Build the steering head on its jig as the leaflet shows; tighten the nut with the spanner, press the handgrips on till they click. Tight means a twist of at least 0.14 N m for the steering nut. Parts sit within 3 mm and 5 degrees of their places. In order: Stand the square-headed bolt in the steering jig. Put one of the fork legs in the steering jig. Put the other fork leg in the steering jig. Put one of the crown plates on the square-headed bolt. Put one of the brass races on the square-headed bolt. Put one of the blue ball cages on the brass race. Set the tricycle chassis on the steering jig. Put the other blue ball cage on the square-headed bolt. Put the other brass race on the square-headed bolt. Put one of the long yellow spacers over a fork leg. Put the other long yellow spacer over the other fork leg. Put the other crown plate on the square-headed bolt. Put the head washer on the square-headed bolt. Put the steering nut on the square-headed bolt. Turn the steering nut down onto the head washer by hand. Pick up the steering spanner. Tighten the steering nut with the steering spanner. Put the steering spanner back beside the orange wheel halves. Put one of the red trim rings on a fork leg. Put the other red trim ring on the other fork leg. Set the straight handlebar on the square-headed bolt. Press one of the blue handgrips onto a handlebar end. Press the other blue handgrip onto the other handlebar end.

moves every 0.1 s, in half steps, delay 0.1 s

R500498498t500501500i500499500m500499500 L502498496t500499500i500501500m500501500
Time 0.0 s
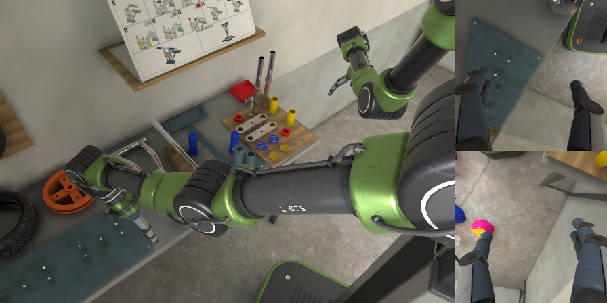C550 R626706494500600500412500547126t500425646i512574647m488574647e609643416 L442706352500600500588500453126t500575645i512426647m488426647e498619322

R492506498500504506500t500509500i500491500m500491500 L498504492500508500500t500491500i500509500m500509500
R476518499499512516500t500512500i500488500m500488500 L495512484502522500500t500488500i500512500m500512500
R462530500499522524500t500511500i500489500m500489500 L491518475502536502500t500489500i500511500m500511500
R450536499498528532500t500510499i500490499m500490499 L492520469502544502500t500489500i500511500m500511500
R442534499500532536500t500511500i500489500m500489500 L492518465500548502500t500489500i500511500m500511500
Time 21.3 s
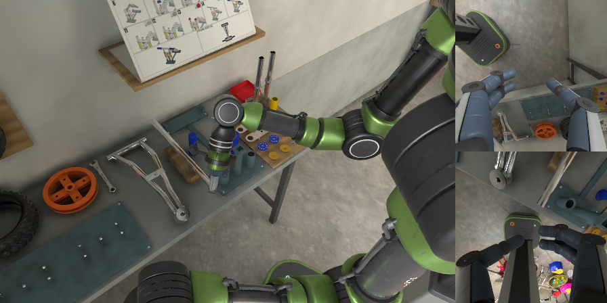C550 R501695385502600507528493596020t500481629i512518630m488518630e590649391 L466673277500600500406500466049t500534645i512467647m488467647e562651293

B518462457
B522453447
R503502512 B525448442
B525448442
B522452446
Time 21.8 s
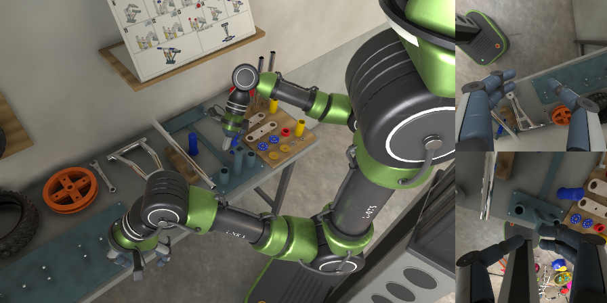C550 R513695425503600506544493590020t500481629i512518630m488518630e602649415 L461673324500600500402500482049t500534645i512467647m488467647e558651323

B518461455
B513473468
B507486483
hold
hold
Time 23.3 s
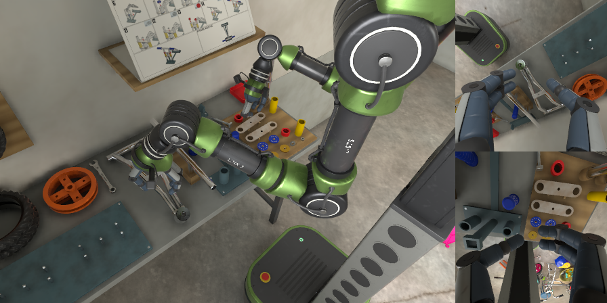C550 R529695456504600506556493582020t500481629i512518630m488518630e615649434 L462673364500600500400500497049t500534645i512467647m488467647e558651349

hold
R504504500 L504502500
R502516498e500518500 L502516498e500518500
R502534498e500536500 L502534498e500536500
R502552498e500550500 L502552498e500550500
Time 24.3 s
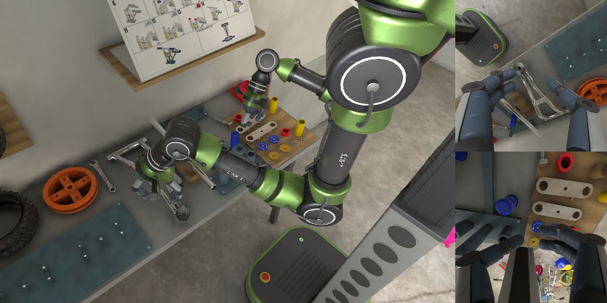C550 R529708456504600506556493582020t500481629i512518630m488518630e616660434 L462686364500600500400500497049t500534645i512467647m488467647e559662349

R502546500e498554500 L502546498e496554500
R502532500e498546502 L502532500e494548502
L502514500
hold
hold
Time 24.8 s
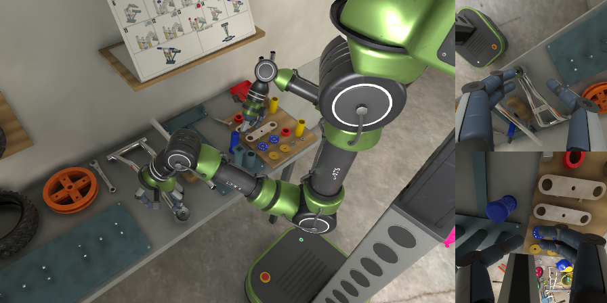C550 R529716456504600506556493582020t500481629i512518630m488518630e615670434 L462694364500600500400500497049t500534645i512467647m488467647e558671349

hold
R493498520496500502500
R482496543492500504500t500503499i500498499m500498499
R460502572490500505500t500500501i500500501m500500501
R443514591490498503500t500503499i500498500m500498500
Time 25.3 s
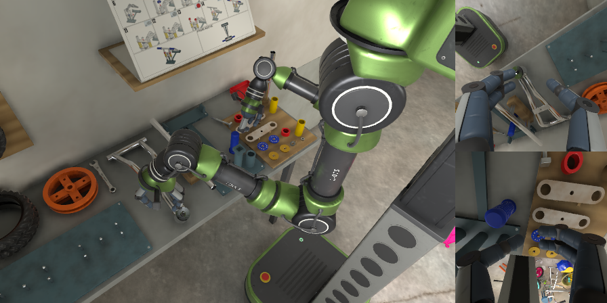C550 R527716460503600503556496583018t500482629i512518630m488518630e614670435 L462694364500600500400500497049t500534645i512467647m488467647e558672349

R428528600t500500501i500499501m500499501
R422540600500498500500i500499500
R421544592506500498500
R425544580510502499500t500499500
R440536563510502499500
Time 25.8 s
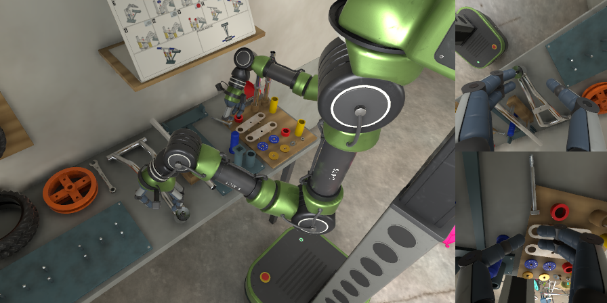C550 R512723479503600501556498583017t500482630i512517631m488517631e596662448 L462694364500600500400500497049t500534645i512467647m488467647e558672349

R457526546510502499500
R476514527
R489504513
hold
hold
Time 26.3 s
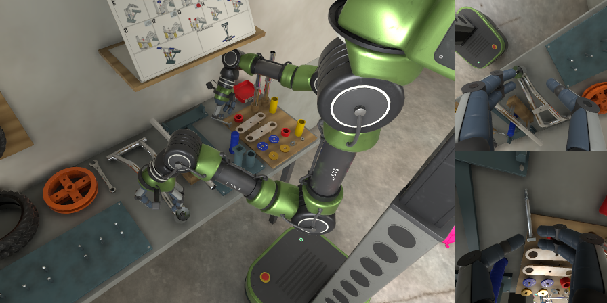C550 R504727487505600506557493582018t500482630i512517631m488517631e585654455 L462694364500600500400500497049t500534645i512467647m488467647e558672349

hold
R500518500
R500536502500498502500
R500546502
R500544502
R500538502
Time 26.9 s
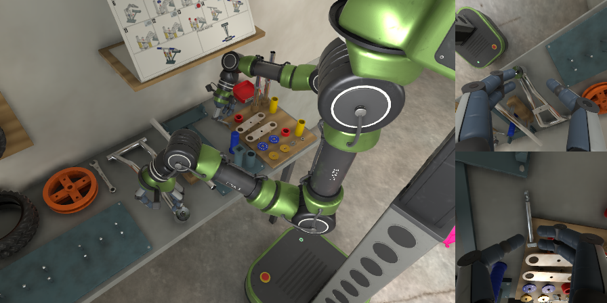C550 R504732487504600506556493583018t500482630i512517631m488517631e584653456 L462694364500600500400500497049t500534645i512467647m488467647e558672349

R502530500
R504526498
R502522500
R502516500
hold
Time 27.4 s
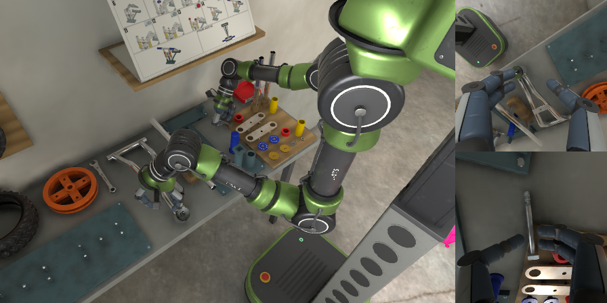C550 R504739487504600506556493583018t500482630i512517631m488517631e581651458 L462694364500600500400500497049t500534645i512467647m488467647e558672349

hold
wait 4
R502496498
hold
hold
hold
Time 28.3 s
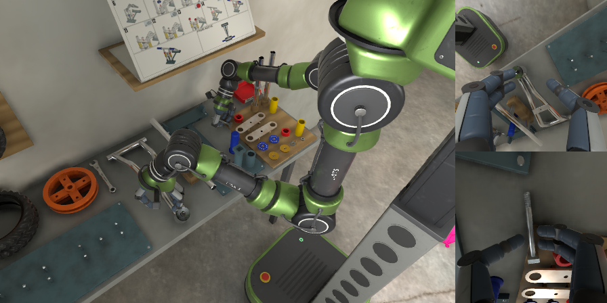C550 R504740487504600506556493583018t500482630i512517631m488517631e580650458 L462694364500600500400500497049t500534645i512467647m488467647e558672349

R502500498
hold
hold
R502500500
hold
hold
hold
Rm500501500
R502502498
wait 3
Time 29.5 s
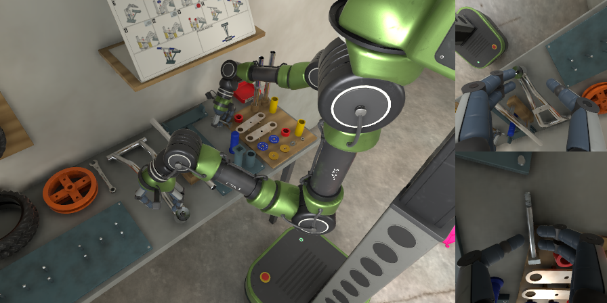C550 R503740487503600506556493583018t500482630i512517630m488517630e580650458 L462694364500600500400500497049t500534645i512467647m488467647e558672349

R504500500t500504500i500496500m500496500
Rt500505500i500495500
Rt500505500m500495500
Rt500505500i500495501m500496501
R502500498t500505500i500496501m500496501
Rt500505500i500495500m500496500
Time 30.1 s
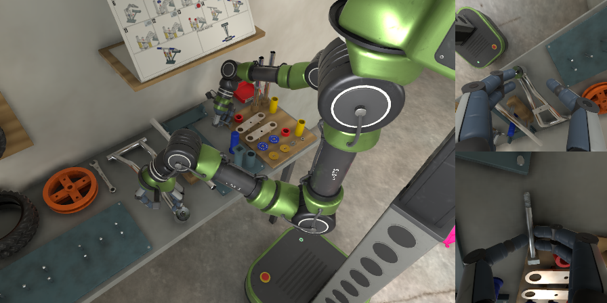C550 R504740488503600506556493583006t500488630i512511630m488512630e580650458 L462694364500600500400500497049t500534645i512467647m488467647e558672349

Rt500500499i500498500m500498500
Rt500502498i500499499m500499499
Rt500503497i500498498m500498498
Ri500498499m500498499
hold
hold
Rt500503499
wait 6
R504494498
R504488498
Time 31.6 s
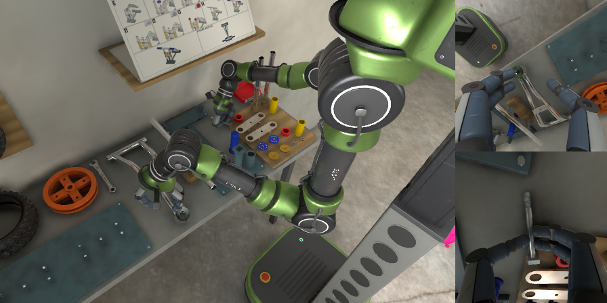C550 R503740487504600506556493583003t500490629i512510630m488511630e580650458 L462694364500600500400500497049t500534645i512467647m488467647e558672349

R502482498
R502480500
R502480500t500502499i500498499m500498499
R502480500
R502480500t500501502i500498501m500498501
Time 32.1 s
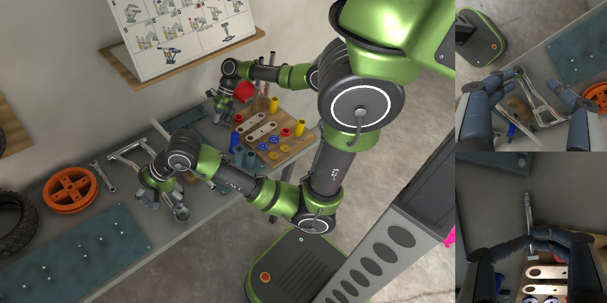C550 R504738487503600506556493583000t500492628i512508630m488509630e582651457 L462694364500600500400500497049t500534645i512467647m488467647e558672349

R502480500t500502502i500496501m500497501
Rm500496501
Rt500501500i500499500m500499500
Rt500504498i500498499m500498499
Rm500498499
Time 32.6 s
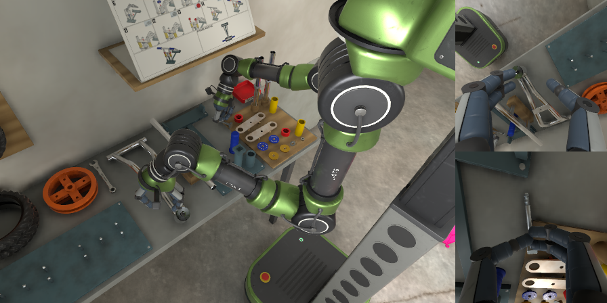C550 R504734487504600506556493583000t500494630i512505631m488506631e583652456 L462694364500600500400500497049t500534645i512467647m488467647e558672349

Ri500497499
Rt500501500i500499500m500499500
hold
hold
Rt500501499i500499499
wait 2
Lt500503501i500497501m500497501
Lt500514503i500486503m500487503
Lt500526503i500477503m500477503
Lt500533500i500466500m500466500
Li500475498m500475498
Lt500517497i500481497m500481497
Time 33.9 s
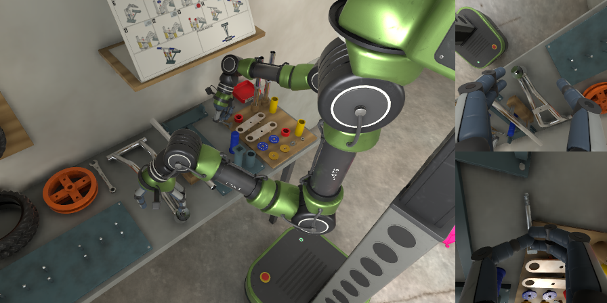C550 R503734487504600506556493583000t500495629i512505630m488505631e583652457 L462694364500600500400500497096t500558649i512445650m488445650e558672349

hold
hold
Li500499499m500499499
R502494500 L504498502502498500500t500496500i500505500m500504500
R504478498t500497500i500503500m500503500 L509496521512486497500t500488500i500512500m500512500
R508458498500502500500t500489500i500510500m500510500 L516494541526474494500
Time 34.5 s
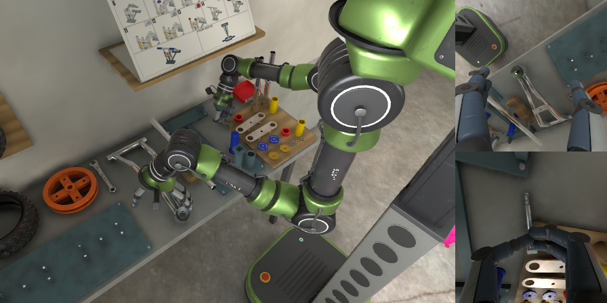C550 R503734487504600506556493583000t500495629i512505630m488505631e583652456 L462694364500600500400500497126t500574646i512427647m488427647e558672349

R529444492500510502500t500485500i500513500m500513500 L522494565541458488500t500490499i500510499m500510499
R555438485500522504500t500487500i500512500m500512500 L525494582549446485500t500490499i500510499m500510499
R588438475500534504500i500508500 L529494590553438481500t500489499i500510499m500510499
R610436470500542504500 L531496590555434481500t500488500i500511500m500511500
R620434471500546504500 L531498588555432479500t500488498i500512498m500512498
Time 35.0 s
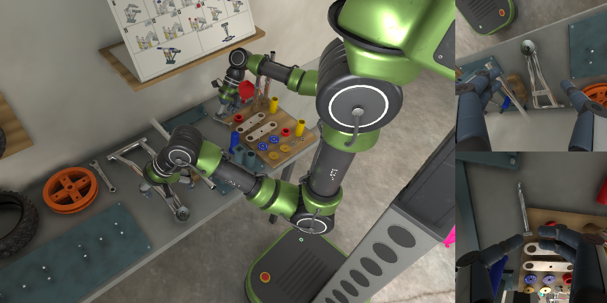C550 R510724486502600506564494577021t500480629i512518630m488519630e594660451 L466693377504596527405512470094t500556645i512445646m488445646e558672349

R624432473500550502500 L529500586553432479500t500487493i500513494m500513494
R621428483500550500500 L527502584553430477500t500487488i500513489m500513489
R621424493498550500500 L527506582551430477500t500487486i500513486m500513486
R616422507498550500500 L527508582549428477500t500489490i500511490m500511490
R615420521498550498500 L525510580548428475500t500490495i500510495m500510495
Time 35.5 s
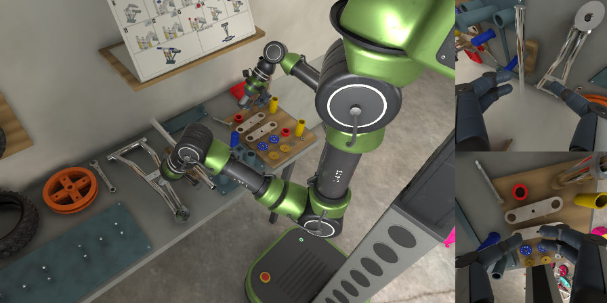C550 R534710481502600505586496552024t500479629i512520630m488520630e617670438 L472693396496579561432542440053t500536634i512466636m488466636e563671347

R612420534498550498500 L526510578546426475500t500497498i500501499m500501499
R608422546496550498500 L526512578546426473500t500497500i500503500m500503500
R601428556496548500500 L526512576544426472500t500495498i500505498m500505498
R593434557496544500500 L528516576542426470500t500488494i500510496m500510496
R575448550498536500500 L526516574540426468500t500498499i500502499m500502499
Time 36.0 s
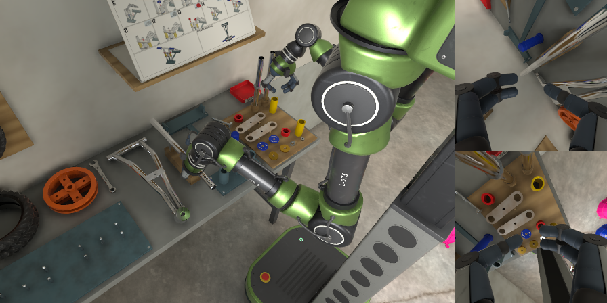C550 R556695488503600502598497520024t500479629i512520630m488520630e627672433 L477695413472560575477572434035t500526629i512474631m488474631e569670341

R554462539498526498500 L526518574538426468500t500502502i500499501m500499501
R533478524 L526518574536424466500t500505504
L524520573534424466500
L524522573534424464500
L524522573532424464500
